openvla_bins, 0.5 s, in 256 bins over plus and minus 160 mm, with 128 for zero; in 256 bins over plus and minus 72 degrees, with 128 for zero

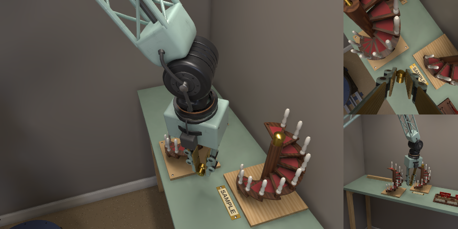R 86 143 660, 15 66 73, 89 23 -39, 26. Base. Camera 652, -7 -77 -63

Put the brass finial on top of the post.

116 84 114 161 118 105 0 128 128 128
